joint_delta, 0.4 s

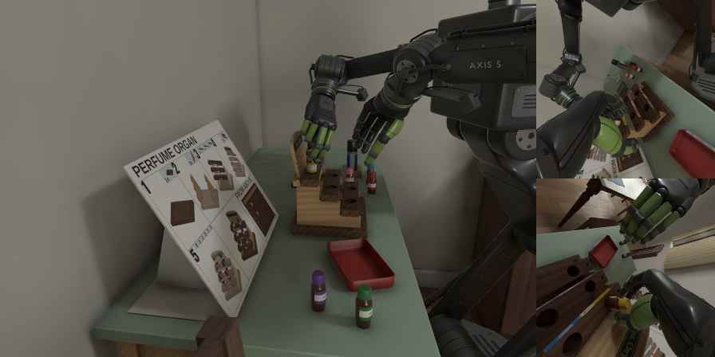R joints 78 32 -82 112 69 -56 -18, 453 14 966, 40 -2 -92, -3 100 -4, 32, tips 15 23 125, 24 71 126, 6 70 126, -10 42 61, -22 41 55. L joints 90 72 -93 131 109 -46 -68, 356 147 993, 39 -17 -90, 33 94 -4, 53, tips 15 -13 125, 21 -81 126, 4 -80 125, -12 -81 122, -27 -83 109. Torso joints 430. Base. Camera 594 846 1185, -4 -95 -31, -100 5 -4

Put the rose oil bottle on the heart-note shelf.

R504499503500505496500499t500500499i500499500m500500500r500500504l500500502 L500500500500500500500499t500500500i500500500m500500500l500500500 B500500500
